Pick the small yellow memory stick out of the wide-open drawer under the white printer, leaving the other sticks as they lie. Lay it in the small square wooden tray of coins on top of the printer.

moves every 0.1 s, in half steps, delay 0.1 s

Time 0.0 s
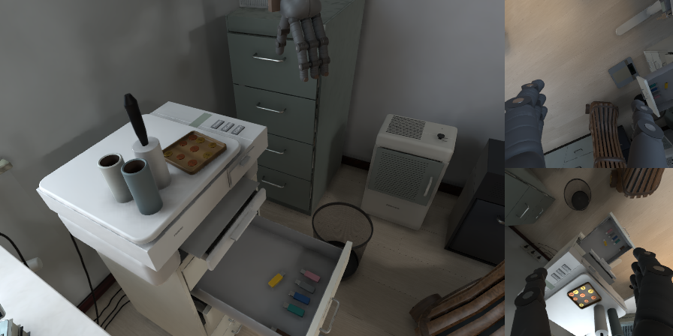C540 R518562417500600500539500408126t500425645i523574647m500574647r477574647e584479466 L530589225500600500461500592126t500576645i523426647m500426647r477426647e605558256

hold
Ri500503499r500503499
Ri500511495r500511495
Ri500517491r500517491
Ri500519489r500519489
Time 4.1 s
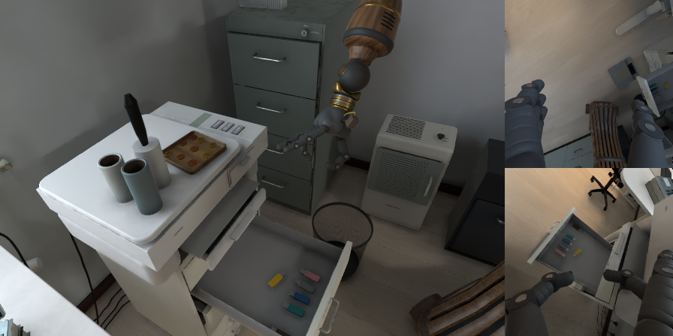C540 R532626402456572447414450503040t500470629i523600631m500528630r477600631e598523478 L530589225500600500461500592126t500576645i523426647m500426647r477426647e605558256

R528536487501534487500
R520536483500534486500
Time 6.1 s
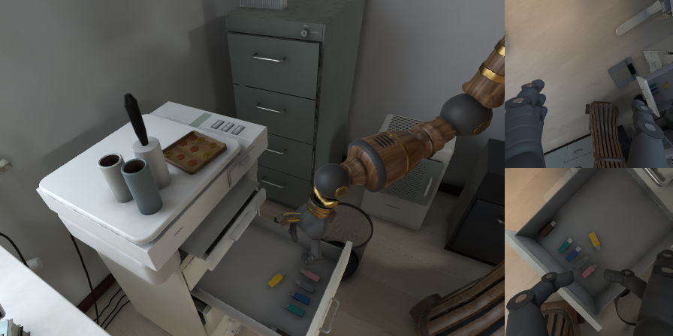C540 R515672373471596494470497595040t500470629i523600631m500528630r477600631e611598404 L530589225500600500461500592126t500576645i523426647m500426647r477426647e605558256

R465512493505516497500
R479506498502512499500
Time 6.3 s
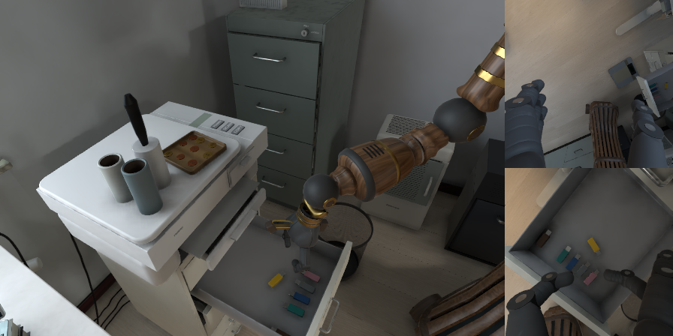C540 R510674371473596499479495598040t500470629i523600631m500528630r477600631e604596399 L530589225500600500461500592126t500576645i523426647m500426647r477426647e605558256

R490502500
hold
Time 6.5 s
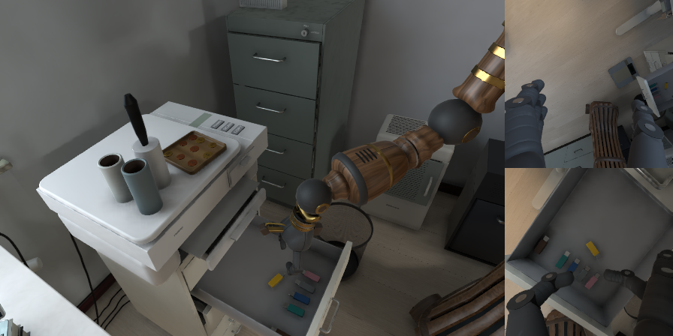C540 R507675371474597501484495598040t500470629i523600631m500528630r477600631e601595397 L530589225500600500461500592126t500576645i523426647m500426647r477426647e605558256

hold
hold
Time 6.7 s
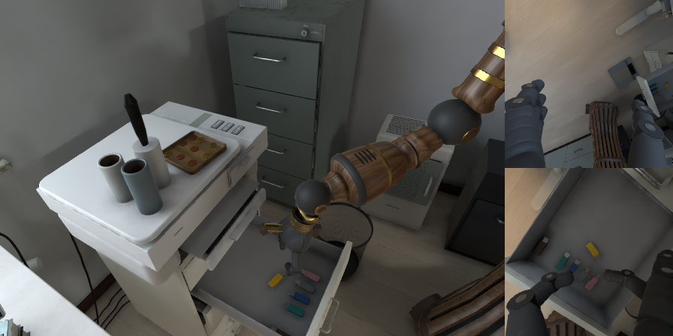C540 R507676371474596501484495599040t500470629i523600631m500528630r477600631e600595396 L530589225500600500461500592126t500576645i523426647m500426647r477426647e605558256

R501502502 L500504500
R501514502e501516502 L500514500e500516500
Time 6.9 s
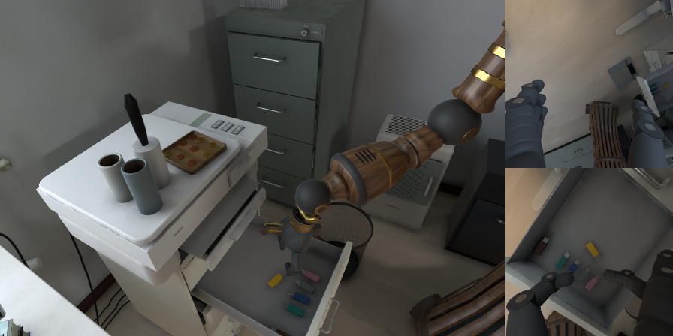C540 R507676371474596501484495599040t500470629i523600631m500528630r477600631e600595396 L530589225500600500461500592126t500576645i523426647m500426647r477426647e605558256

R500530500e501534502 L501530502e500534500
R500544500e500544500 L501544502e500544500
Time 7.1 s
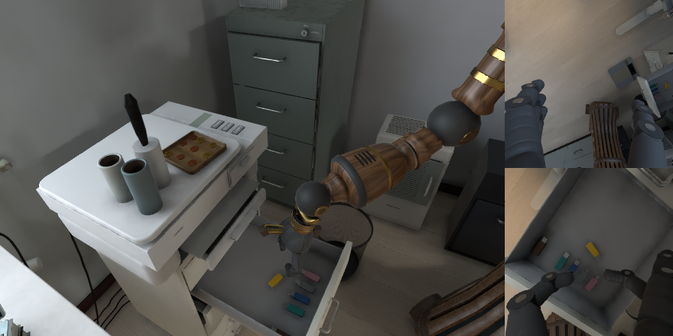C540 R507678371474596501484495599040t500470629i523600631m500528630r477600631e600596396 L530591225500600500461500592126t500576645i523426647m500426647r477426647e605559256

R500552500e498542497 L500552500e503546500
R500550500e498540497 L500550500e503544500
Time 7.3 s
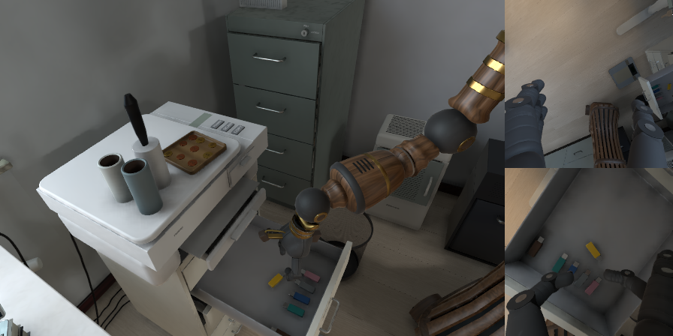C540 R507684371474596501484495599040t500470629i523600631m500528630r477600631e600601396 L530597225500600500461500592126t500576645i523426647m500426647r477426647e605564256

R502540499e500540500 L500540500e500540500
R500536500e502540499 L500536500e500540500
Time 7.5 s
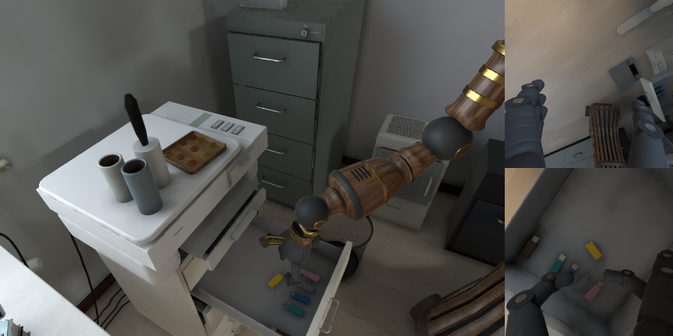C540 R507689371474596501484494599040t500470629i523600631m500528630r477600631e600606396 L530602225500600500461500592126t500576645i523426647m500426647r477426647e605569256

R500538500e500540500 L500538500e500540500
R500540500e500540500 L500540500e500542500
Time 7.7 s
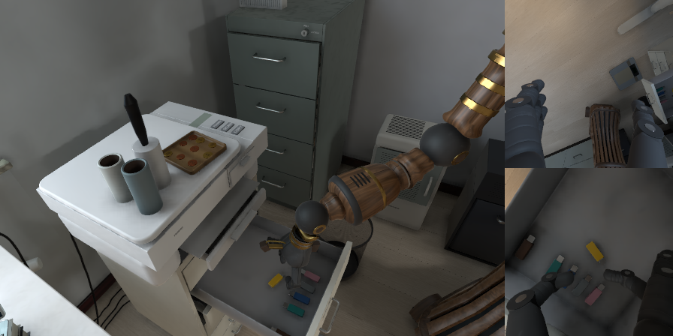C540 R507693371474596501484494599040t500470629i523600631m500528630r477600631e600610396 L530606225500600500461500592126t500576645i523426647m500426647r477426647e605573256

R500538500e501542502 L500538500e500540500
R501528502e504542502 L502528499e499538498
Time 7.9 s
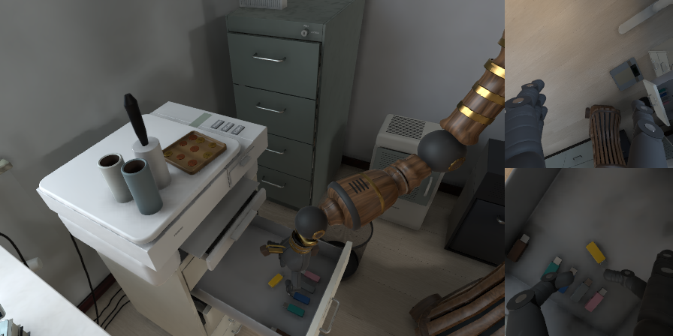C540 R507698371474596501484494599040t500470629i523600631m500528630r477600631e600615396 L530611225500600500461500592126t500576645i523426647m500426647r477426647e605578256

R501512502e504528502 L503512500e499524498
hold
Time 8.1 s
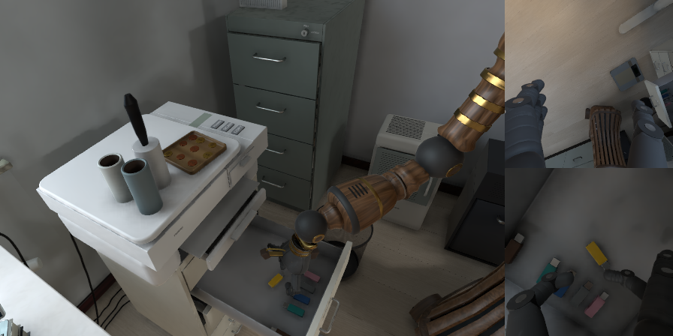C540 R507701371474596501484494599040t500470629i523600631m500528630r477600631e600619396 L530614225500600500461500592126t500576645i523426647m500426647r477426647e605582256

hold
hold
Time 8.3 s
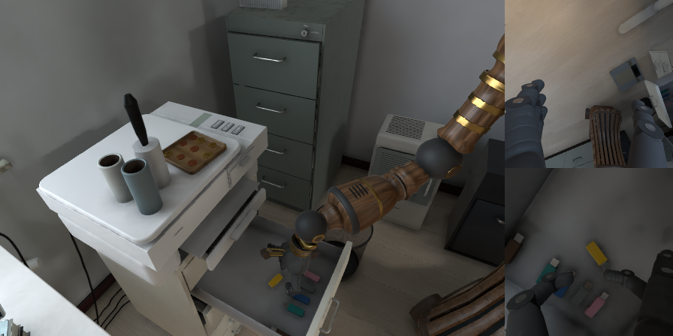C540 R507700371474596501484494599040t500470629i523600631m500528630r477600631e601621397 L530613225500600500461500592126t500576645i523426647m500426647r477426647e605583256

L500502500
hold
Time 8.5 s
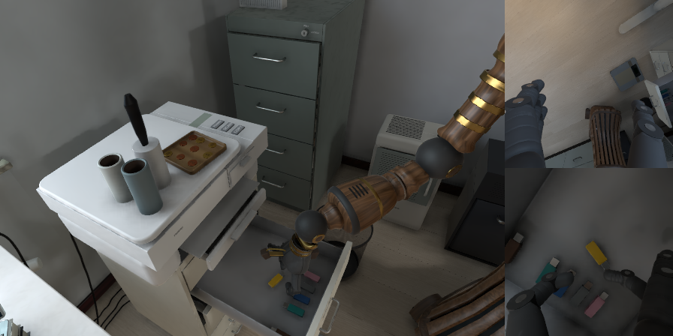C540 R507700371474596501484494599040t500470629i523600631m500528630r477600631e601620397 L530613225500600500461500592126t500576645i523426647m500426647r477426647e605583256

R494506502502498499500
R486512508500494497500
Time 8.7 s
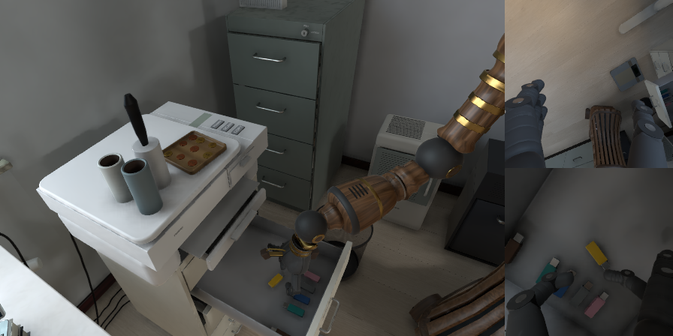C540 R507701371474596501484494598040t500470629i523600631m500528630r477600631e601620397 L530614225500600500461500592126t500576645i523426647m500426647r477426647e605583256

R478520513501492494500
R473526517503492493500
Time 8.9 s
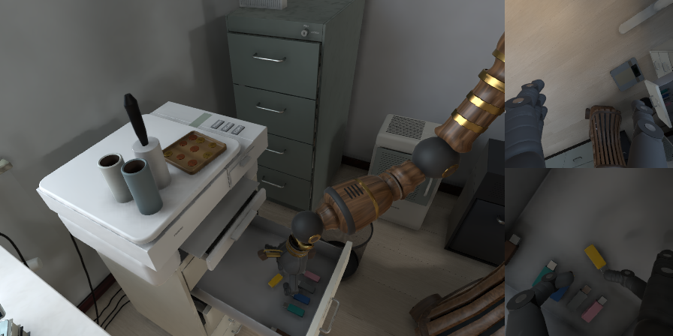C540 R505702372475597501481494598040t500470629i523600631m500528630r477600631e598620396 L530614225500600500461500592126t500576645i523426647m500426647r477426647e605583256

R476526512501492494500
R486526508
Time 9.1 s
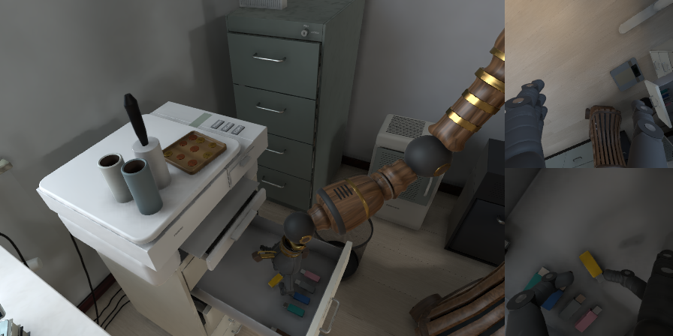C540 R502705374478597501478494597040t500470629i523600631m500528630r477600631e593617395 L530614225500600500461500592126t500576645i523426647m500426647r477426647e605583256

R493524505
R498518501
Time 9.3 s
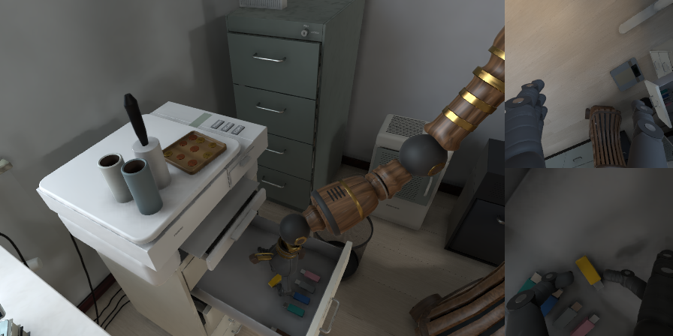C540 R501708374478598500477494597040t500470629i523600631m500528630r477600631e589616394 L530614225500600500461500592126t500576645i523426647m500426647r477426647e605583256

R500510500
hold
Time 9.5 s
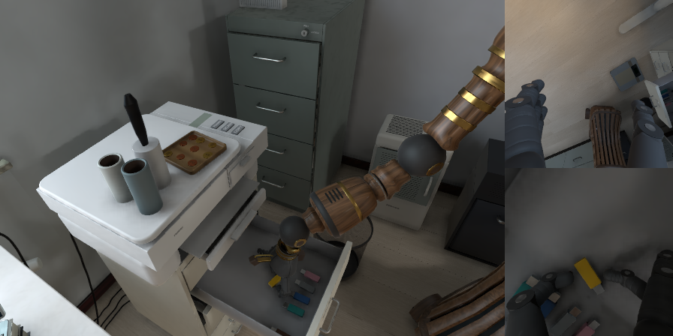C540 R501710374478598500477494597040t500470629i523600631m500528630r477600631e588615394 L530614225500600500461500592126t500576645i523426647m500426647r477426647e605583256

hold
Rt500503500i500502498m500498500r500502498
Rt500505500m500495500
hold
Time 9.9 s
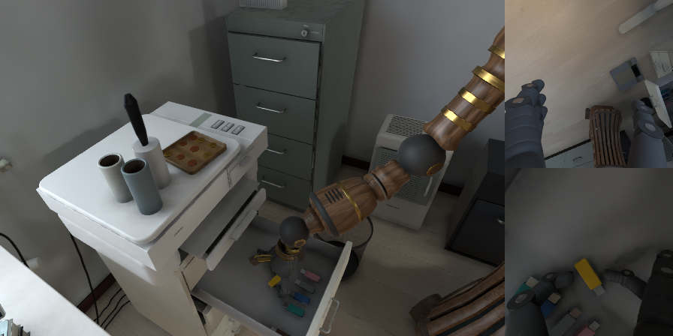C540 R500710374478598500477494597038t500471629i523600632m500527630r477600632e587615393 L530614225500600500461500592126t500576645i523426647m500426647r477426647e605583256

Rt500504500i500503497m500495500r500503497
Rm500495500
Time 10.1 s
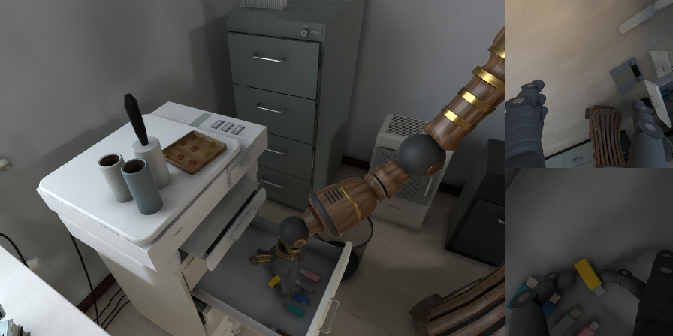C540 R500710374478598500477494597032t500474629i523599632m500524630r477599632e587615393 L530614225500600500461500592126t500576645i523426647m500426647r477426647e605583256

Rt500502500m500495500
Rt500497500m500495500
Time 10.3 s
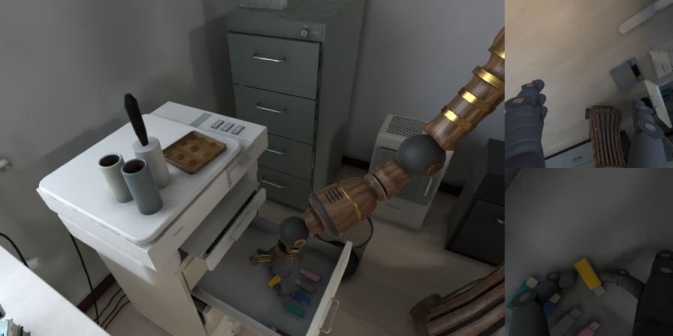C540 R500710374478598500477494597029t500475629i523599632m500522630r477599632e587615393 L530614225500600500461500592126t500576645i523426647m500426647r477426647e605583256

Rt500497500m500495500
Rm500495500
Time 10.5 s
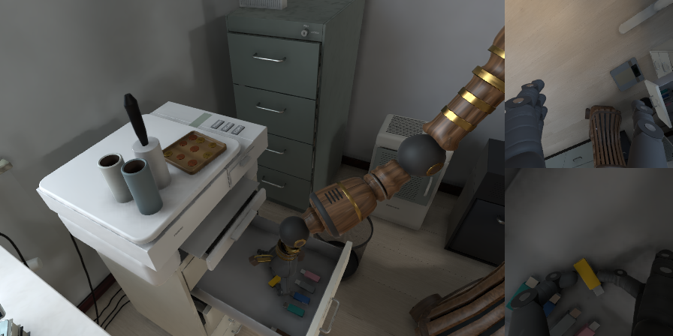C540 R500710374478598500477494597026t500475629i523599632m500518630r477599632e587615393 L530614225500600500461500592126t500576645i523426647m500426647r477426647e605583256

Rm500495500
Rm500495500
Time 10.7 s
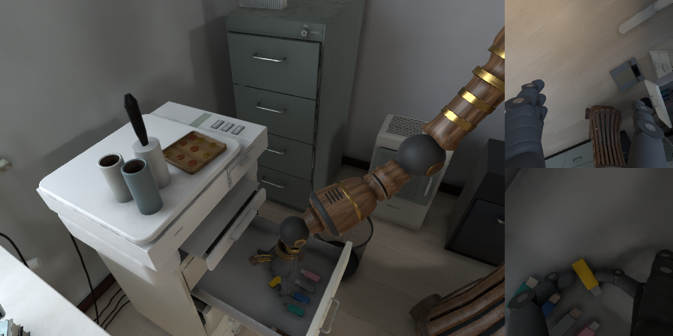C540 R500710374478598500477494597024t500474629i523599632m500515630r477599632e587615393 L530614225500600500461500592126t500576645i523426647m500426647r477426647e605583256

Rm500495500
Rm500495500
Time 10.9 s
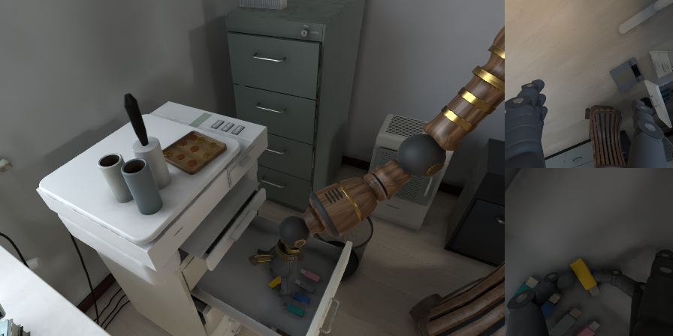C540 R500710374478598500477494597022t500473629i523599632m500513630r477599632e587615393 L530614225500600500461500592126t500576645i523426647m500426647r477426647e605583256

Rt500502500m500499500
Rt500505499i500503497m500498498r500503497
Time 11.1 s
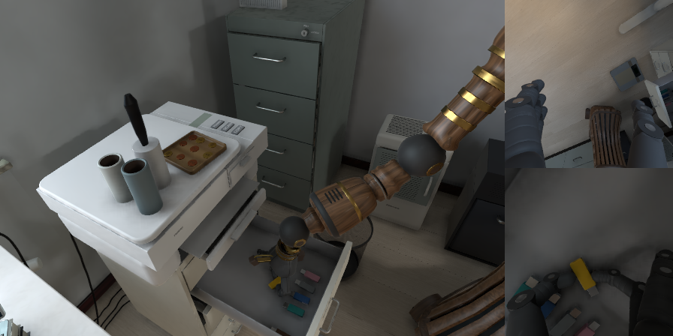C540 R500710374478598500477494597020t500473629i523599632m500511631r477599632e587615393 L530614225500600500461500592126t500576645i523426647m500426647r477426647e605583256

Rt500507499i500500499m500495497r500500499
Rt500508498i500496503m500493496r500496503
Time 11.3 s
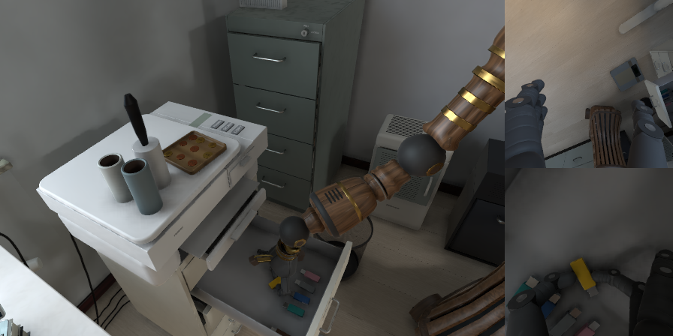C540 R501710374478598500477494597019t500474629i523599633m500511630r477599633e587615394 L530614225500600500461500592126t500576645i523426647m500426647r477426647e605583256

Ri500495504r500495504
Rt500507498i500495503m500491496r500494504
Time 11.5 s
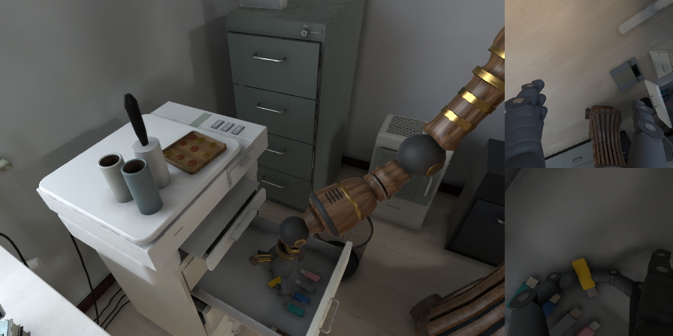C540 R500710374478598501477494597017t500476629i523594636m500511630r477596635e587615393 L530614225500600500461500592126t500576645i523426647m500426647r477426647e605583256

Ri500497502r500494504
Rt500507497i500498501
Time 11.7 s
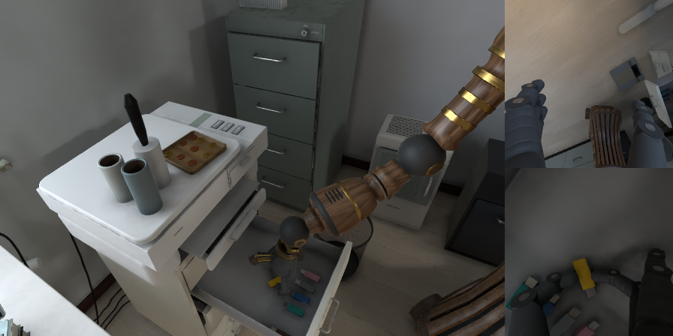C540 R500710375478598501477494597017t500476629i523590639m500511630r477595636e587615393 L530614225500600500461500592126t500576645i523426647m500426647r477426647e605583256

Rr500495504
R502496496
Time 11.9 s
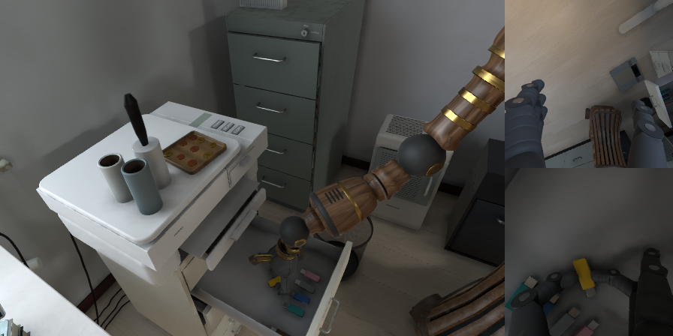C540 R500710375478598501477493597016t500477629i523586642m500510630r477593637e587615393 L530614225500600500461500592126t500576645i523426647m500426647r477426647e605583256

R502486496
R505474497
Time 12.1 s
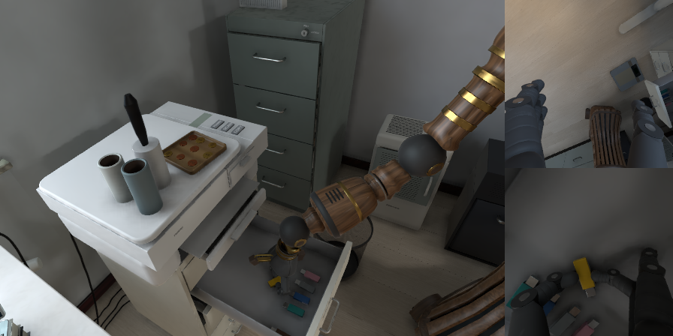C540 R501709374478598501477494597016t500477629i523585643m500510630r477592638e588615394 L530614225500600500461500592126t500576645i523426647m500426647r477426647e605583256

R506464498500500503500
R509456496503502505500t500505498i500504497m500494497
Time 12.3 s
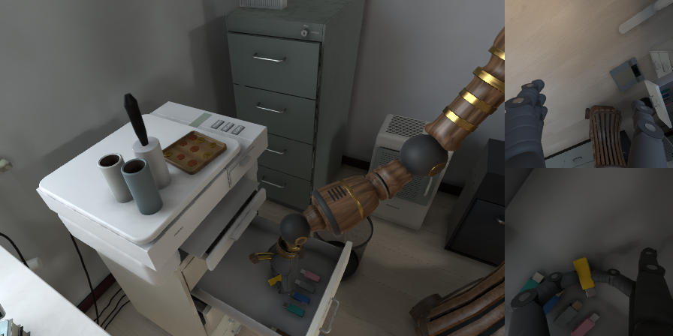C540 R501706374478598501477494597016t500477629i523585643m500510630r477589640e590616395 L530614225500600500461500592126t500576645i523426647m500426647r477426647e605583256

R514448492505504507500t500504499i500505496m500496499r500501499
R521440488507504510500t500504498i500507495m500495498r500502498
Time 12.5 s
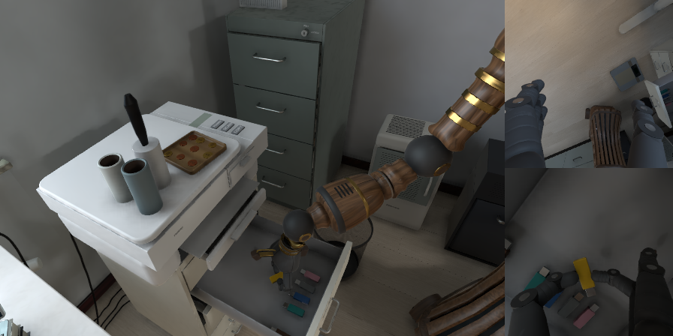C540 R502701373476597503478492597016t500477629i523584643m500511630r477589640e593618396 L530614225500600500461500592126t500576645i523426647m500426647r477426647e605583256

R527434483509504513500t500505498m500494497
R532426482510506517500i500506496m500493496r500503498
